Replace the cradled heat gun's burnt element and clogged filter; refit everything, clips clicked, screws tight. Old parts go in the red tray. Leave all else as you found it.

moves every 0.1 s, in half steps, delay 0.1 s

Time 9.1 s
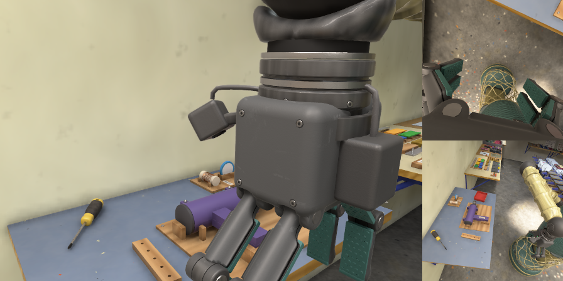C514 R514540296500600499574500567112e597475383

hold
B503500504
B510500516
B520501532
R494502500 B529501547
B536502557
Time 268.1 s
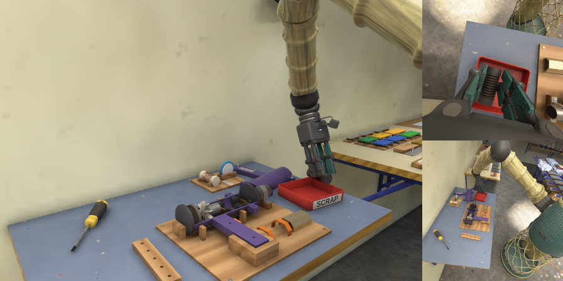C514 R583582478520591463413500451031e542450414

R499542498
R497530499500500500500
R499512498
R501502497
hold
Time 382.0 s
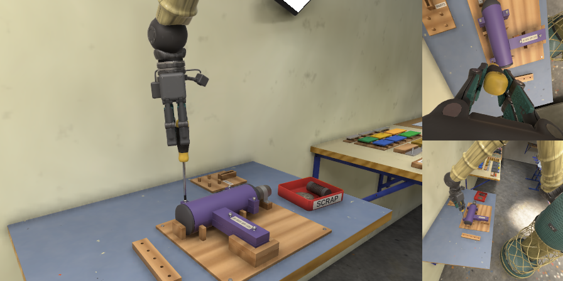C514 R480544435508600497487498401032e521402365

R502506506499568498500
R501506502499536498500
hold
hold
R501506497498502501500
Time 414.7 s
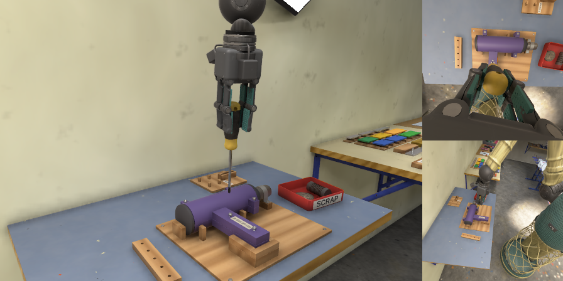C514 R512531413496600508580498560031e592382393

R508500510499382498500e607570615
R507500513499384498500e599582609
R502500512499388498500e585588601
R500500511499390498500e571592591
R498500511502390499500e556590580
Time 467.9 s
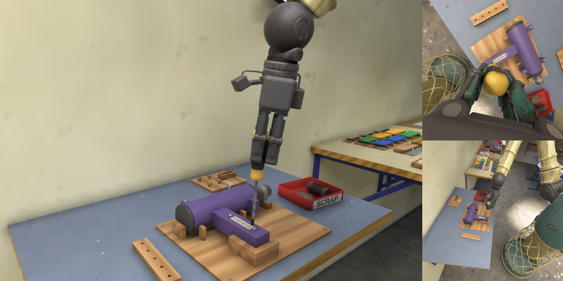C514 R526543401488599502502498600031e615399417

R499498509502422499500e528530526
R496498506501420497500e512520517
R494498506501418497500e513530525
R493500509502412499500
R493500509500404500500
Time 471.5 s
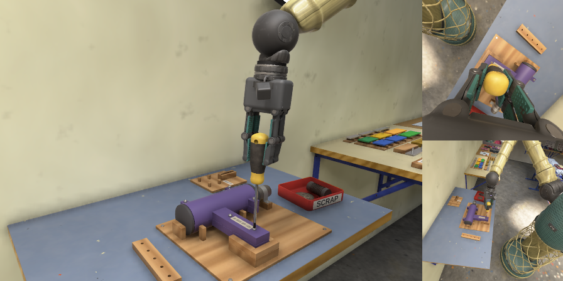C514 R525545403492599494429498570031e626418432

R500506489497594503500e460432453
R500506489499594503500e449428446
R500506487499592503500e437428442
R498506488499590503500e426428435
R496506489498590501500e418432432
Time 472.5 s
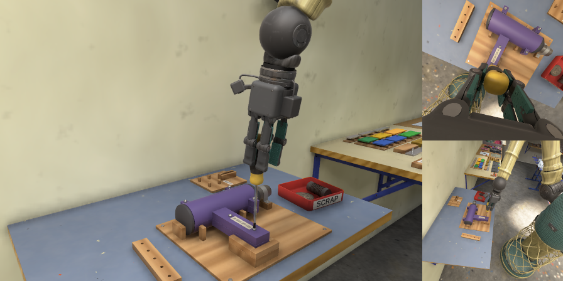C514 R524545398494599513581497559031e585383393

R485506493495618504500e414482431
R484506497496622506500e427492445
R485506501498622507500e440498458
R485506505498622507500e450502467
R488506508500622506500e452504468
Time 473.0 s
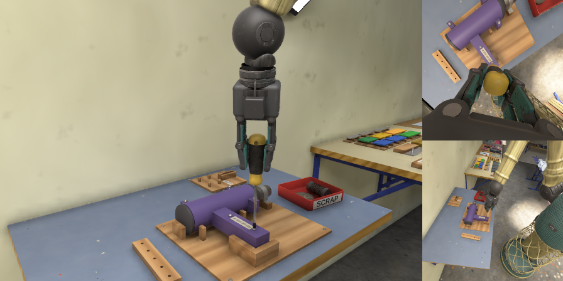C514 R521545398508599512589498455031e567380378

R491506512500622506500e455504469
R494506513502622506500e458504472
R498506513503622503500e461504476
R500506511503596503500e470504481
R501506504503548501500e480504486
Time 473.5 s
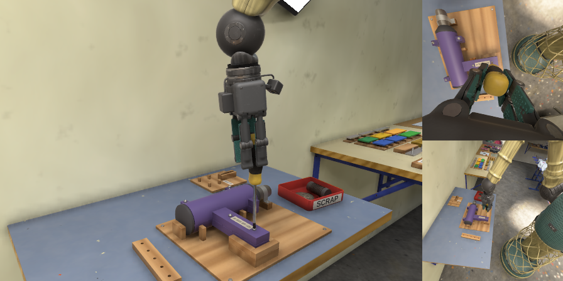C514 R519545401513599499501499400031e559381373

hold
hold
hold
R501496502
R502488499498494501500e505492483
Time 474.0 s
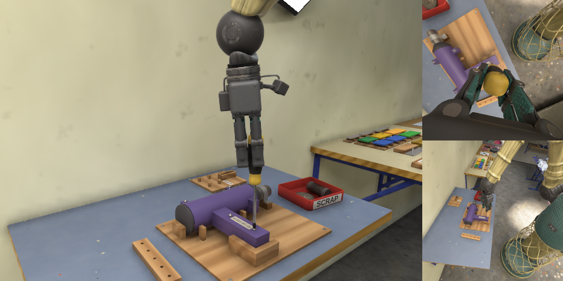C514 R519545401513599499489500401031e559380372

R502486493500460500500
R500492487502422499500
R502496487501398497500e524494513
R506500487499390498500e534494524
R509500490499386498500e540496528
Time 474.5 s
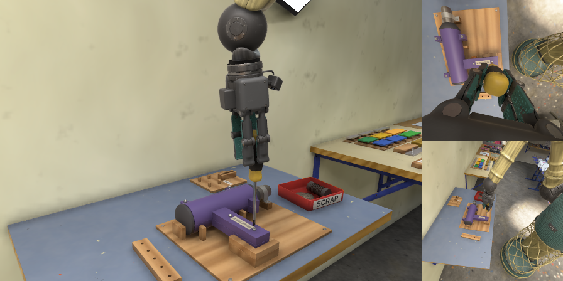C514 R519543399512599506547500412031e563379372

R511498490499386498500e546498532
R512498492499386498500e554500538
R514500493499386498500e560504549
R515500499502386499500e571510562
R514498503502386499500
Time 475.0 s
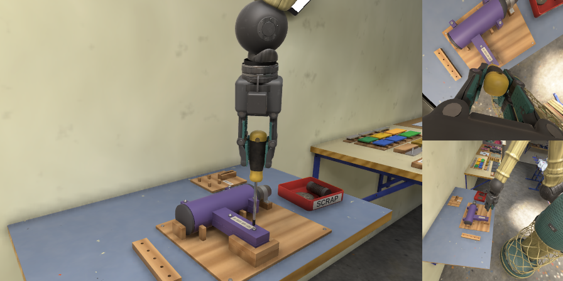C514 R523543397502599513600498499031e578379383

R514498503499386498500e596530589
R511498507501388497500e606544600
R510500509501394497500e605556598
R508502510501402497500e598562590
R505500509502408499500e589566583
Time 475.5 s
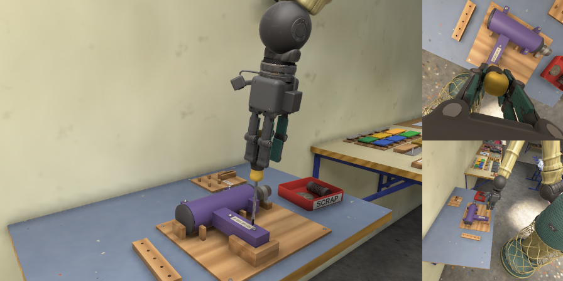C514 R526543399491599508552498585031e605392409

R503498508502416499500e579564572
R501498508499420498500
R499500509499422498500e541542536
R497500510502422499500e515516514
R496498506502422499500e507510508
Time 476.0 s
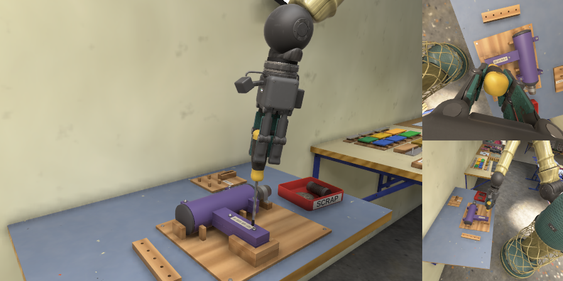C514 R526543402488599499478498598031e620404422

R494496506502418499500e514528522
R493498509502410499500e527558546
R493502509499402498500e529578558
R490502508499398498500e520580555
R486500503502396499500e507572549
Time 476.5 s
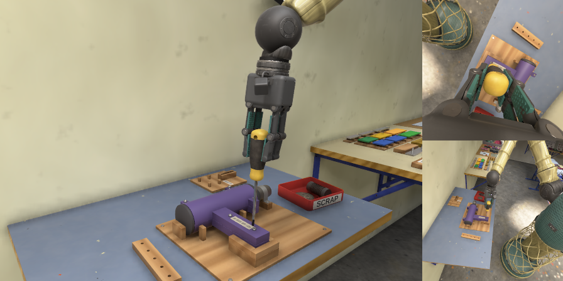C514 R525543404493599491413499549031e625419433

R485498499502394499500e493560541
R488498496501392497500e482550532
R488500496499388498500e473540527
R487500494499386498500e467528520
R486498490500384500500e465520515
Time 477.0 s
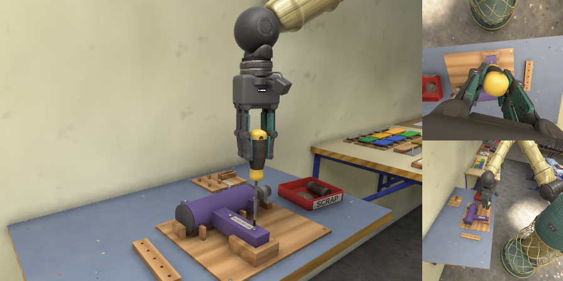C514 R521543404505599490412500452031e620432441

R489498487500384500500e465514510
R493498486500398500500e476526515
R496500489500418500500e483526512
R500502494500446500500e492516507
R501504497
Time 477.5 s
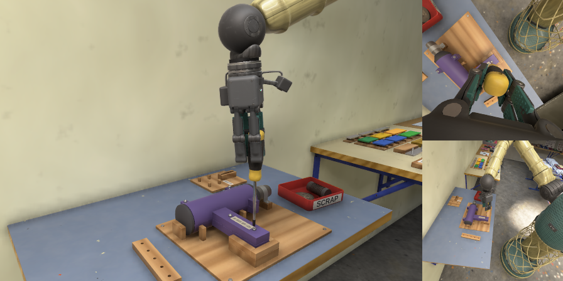C514 R519543402512599498483500401031e614436444

R501508497500496500500
R499512498
R500510500
R500504500500500500500
R500504500
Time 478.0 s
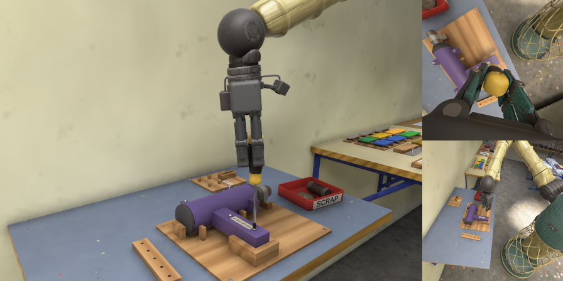C514 R519545401512599498489500401031e613437445

hold
hold
R501504502500530500500
R505506507501576502500e519504500
R508506510501606502500e534506500
R512508509499616503500e540504498
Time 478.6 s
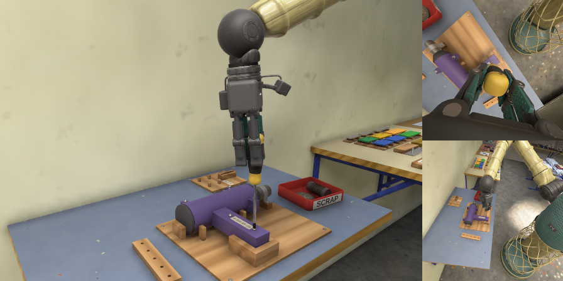C514 R520545403511599495455500411031e617437444

R513508506499616503500e540498494
R511508502499614503500e539492490
R511508500498610501500e536488489
R512508498496608501500e531480485
R511508496497604503500e525470480
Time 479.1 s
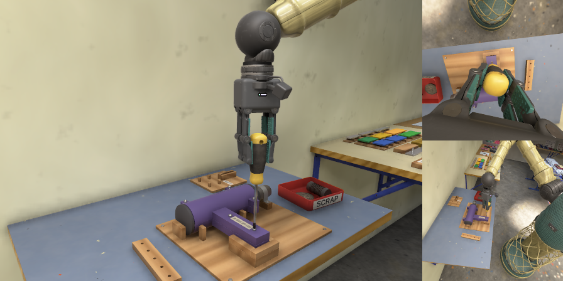C514 R523545404500599490400500493031e626432441

R510508492497602503500e515462476
R507508491497600503500e503454471
R507508491497598503500e492446465
R505508490497594503500e480440462
R505508490497592503500e468438458
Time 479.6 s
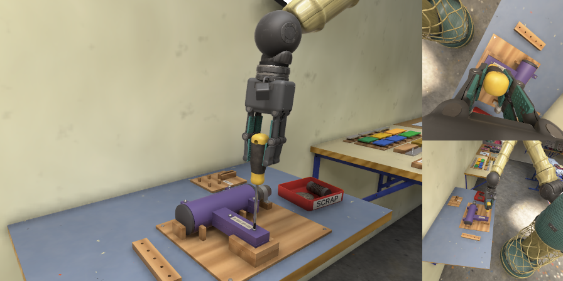C514 R526545403490599495434498575031e626418432

R502506489496590501500e453434453
R500506487498590501500e442432451
R497506486498592501500e432434446
R498506488498592501500e426436442
R496506489496590501500e421440439
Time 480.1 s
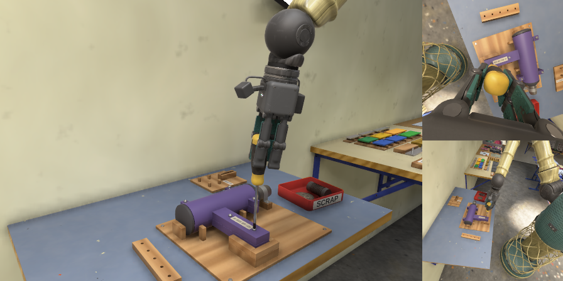C514 R526545400488599505511496599031e611399417

R494506489496592501500e416444437
R492506488496596501500e409450431
R492506488496600501500e409456429
R488506490496610501500e408464427
R486506490495616504500e411474430
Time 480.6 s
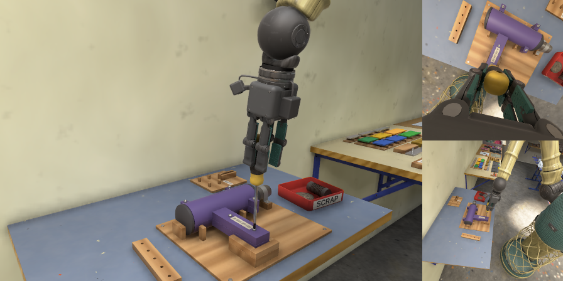C514 R524545398495599514583497555031e587384396

R487506494496596506500e435484449
R490506497496566506500e461496476
R503500501500484500500e512502509
R506498500500462500500
R504498501
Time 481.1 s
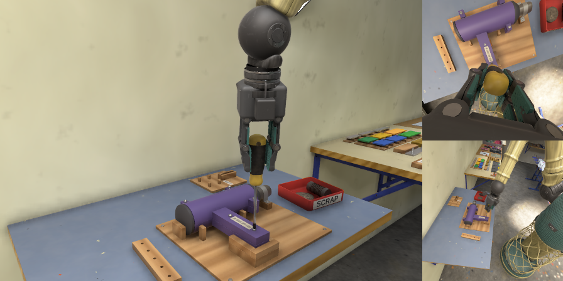C514 R523545397501599515598496518031e580382390

R500500500
hold
R499496498
R502486499
R504472501501486502500
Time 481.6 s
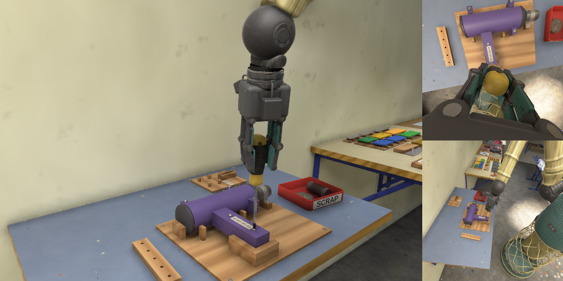C514 R523545397501599515598496519031e582382390

R507458502500448500500e595506538
R510454503499418498500e631526570
R510466509499426498500e613534566
R507482513500450500500e567522538
R501490510502462499500e512486481
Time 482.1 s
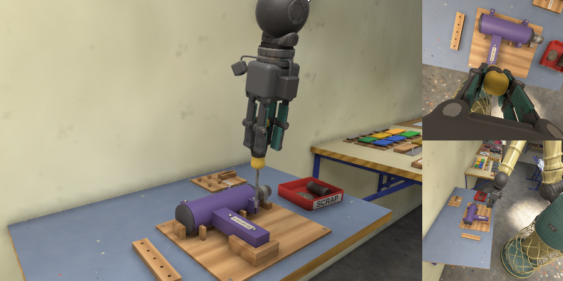C514 R525536399493599512577497564031e607387403

R499490504502464499500e465450421
R503486501502464499500e446440396
R504484505502464499500e454452406
R505488515502462499500e465468432
R505494526500456500500e478482457
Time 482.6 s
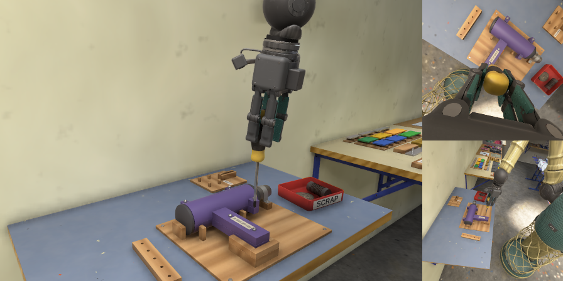C514 R526533401490599510551496586031e597375382

R504496528499450498500e489490476
R504494524499448498500e495496487
R506492521502448499500e497496492
R506494530502442499500e505502509
R505498538500436500500e511510526
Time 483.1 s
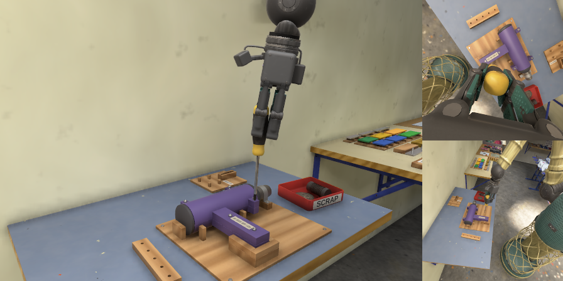C514 R527531408487599504507497600031e596374380

R504500541499432498500e520518538
R504500545501426497500e523522547
R501498551502416499500e529530558
R501498555500408500500e536538570
R499500562499396498500e544550582
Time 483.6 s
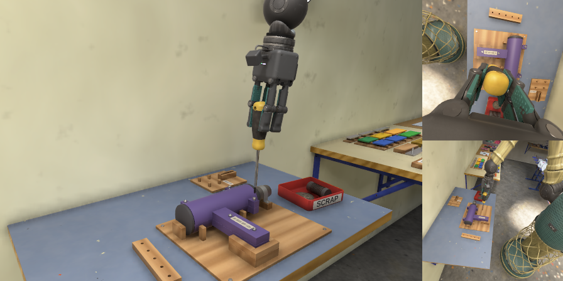C514 R528531420488599494441498581031e604381394

R496500565499388498500e551566594
R494500560499384498500e552574596
R494500553502382499500e545578590
R490500542502382499500e535574579
R490498531499384498500e522568567
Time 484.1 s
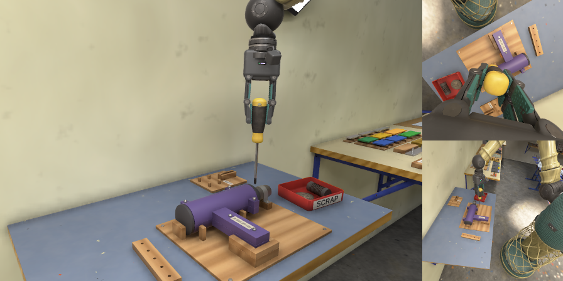C514 R527531437501599486401499488031e616400418

R490498519499394498500
R491498510500408500500
R496498499500426500500
R497500492500446500500
R497502492500470500500
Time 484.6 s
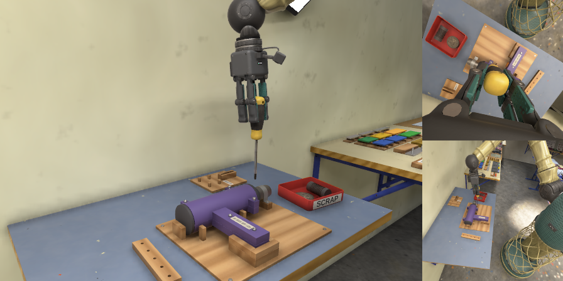C514 R525531440512599491443499418031e619411428

R497506497
R499508498500498500500
R499508498
R499506498
R499506498
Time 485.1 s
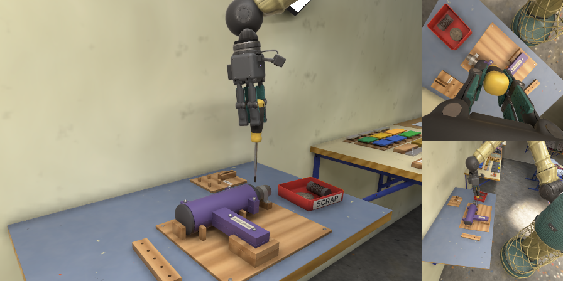C514 R524533440512599492451499413031e618412429

hold
R502502499
hold
hold
hold
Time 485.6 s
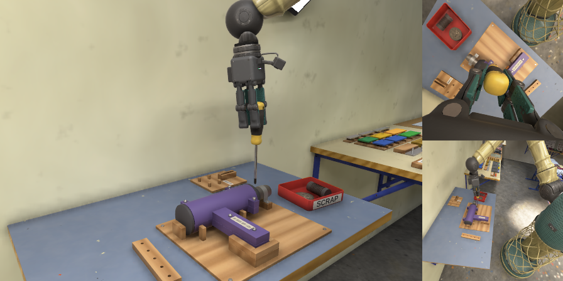C514 R524534440512599492451499413031e617412429

R491516505
R485532512
R489538510
R495532504e488516513
R502522499e493512509
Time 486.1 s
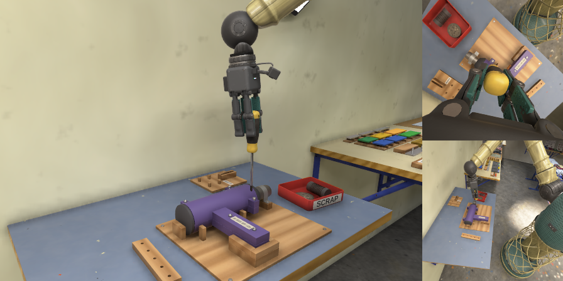C514 R522542442513599492451499413031e613415432

R501516497e494508506
R499514498e495506504
R499512498e495506504
Re499504503
hold
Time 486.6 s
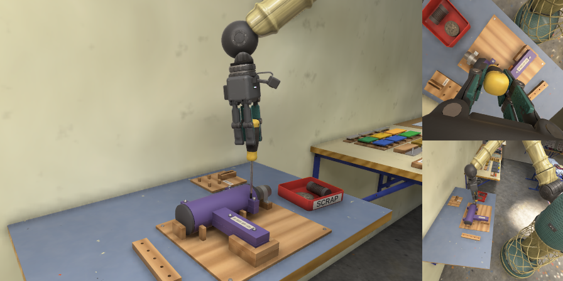C514 R522545442512599492451499413031e612417433

hold
R499500498
hold
hold
R502492499
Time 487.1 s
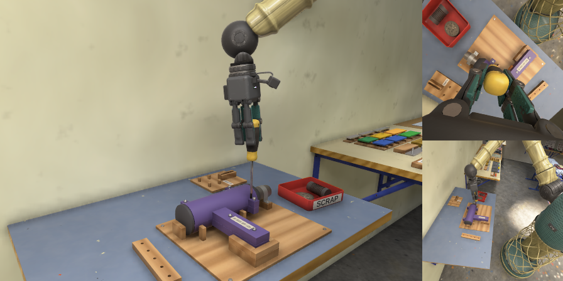C514 R522545442512599492451499413031e612417433

R504484499501500502500
R507484491
R512490485
R509498488
R502502495
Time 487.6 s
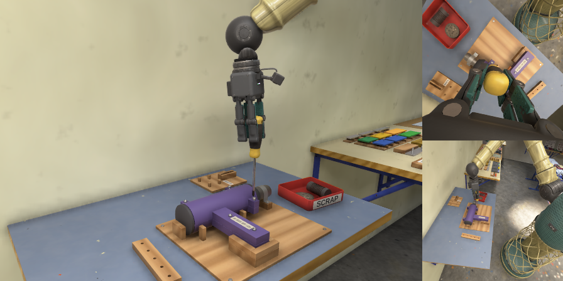C514 R525543440511599492451499413031e615415432

R497506499
R497508499
hold
hold
hold
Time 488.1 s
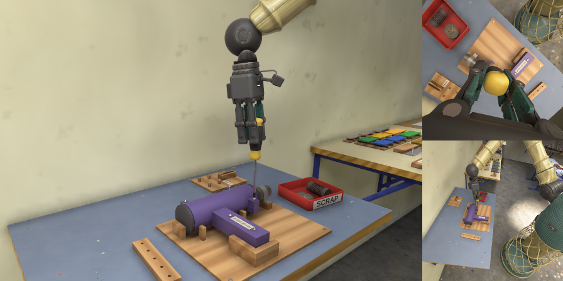C514 R524544440512599493451500413031e613415432

R500502500
R500502500499508503500
R503504503501550502500
R506506506500594500500
R510506505500616500500
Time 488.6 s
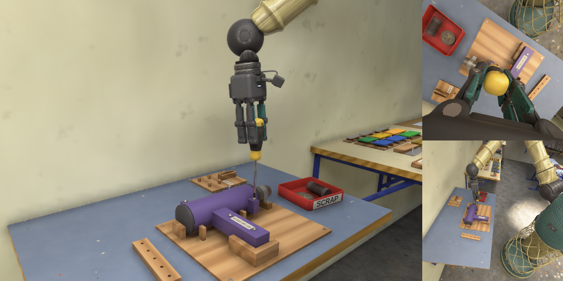C514 R525544441509599488424499436031e613413430

R513504502500620500500
R514504497500622500500
R513504495498622501500
R512504492498622501500
R511504490498622501500
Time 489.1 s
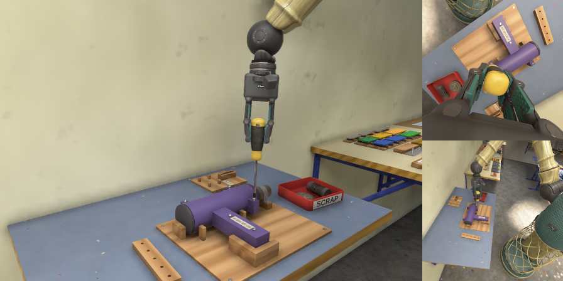C514 R529545441493599487409499541031e607398416

R508504487498622501500
R505504485498620501500
R501504485498620501500
R498504484496620501500
R496504484496622501500
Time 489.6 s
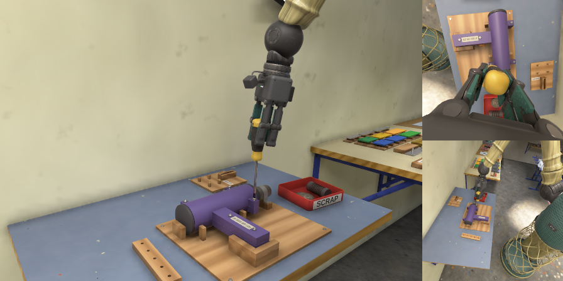C514 R531545438484599501497498600032e587385397

R494504483496622501500
R490504484496620499500
R488504485496620499500
R485504486496620499500
R483504489494620502500
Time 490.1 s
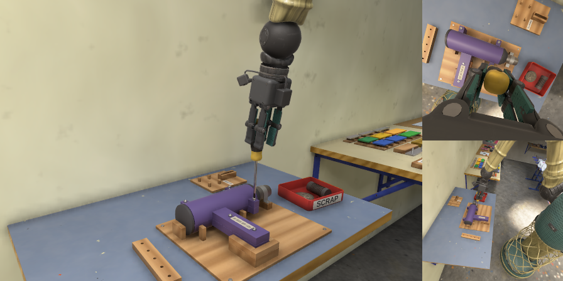C514 R529545435493598516589499546031e554383372

R482504492494620502500e347550393
R482504496495620504500
R481504500497618503500
R484504504499616503500
R488504508499614504500
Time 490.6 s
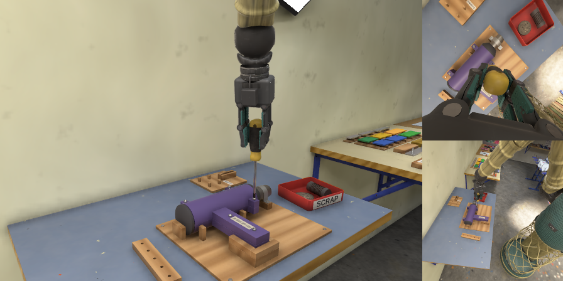C514 R525545435510599512581499441032e515402344

R491504510501614504500
R494504513501616502500
R496504512502614499500
R501504510502616499500e450574503
R506504511502616499500e460566514
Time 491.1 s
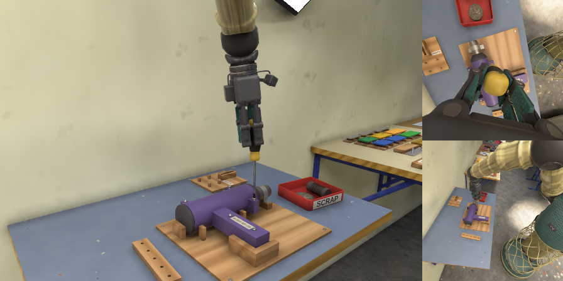C514 R523545439514599498487500401031e498423340

R506504506500584500500e476544515
R503504501497538499500
hold
hold
R502494499498498501500e511484507
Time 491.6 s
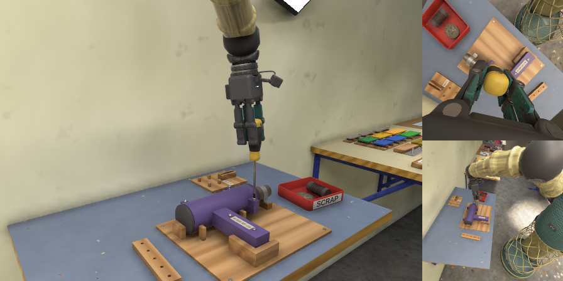C514 R524545440513599494450501413031e494429341

R501486502498494501500e526462512
R499486498498464501500e536444511
R499490492500432500500e535446498
R497494486500412500500e535448490
R499498485500398500500e542444493
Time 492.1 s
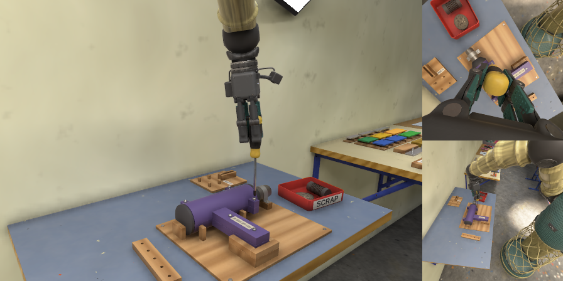C514 R523543439514599498491500400031e502417342

R503498486500388500500e554432502
R506498487500384500500e570420517
R508496487500384500500e587414535
R510498488499386498500e604414552
R512498492499390498500e613422566
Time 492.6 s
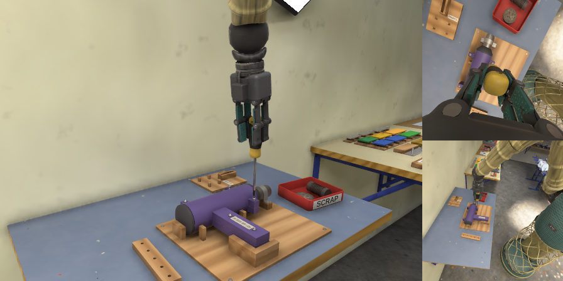C514 R525543436509599512583500444031e523396349

R511498496500400500500
R510498499500410500500e598450567
R511498500500408500500e600460570
R513498500499396498500e617466583
R514498503500388500500e629474594
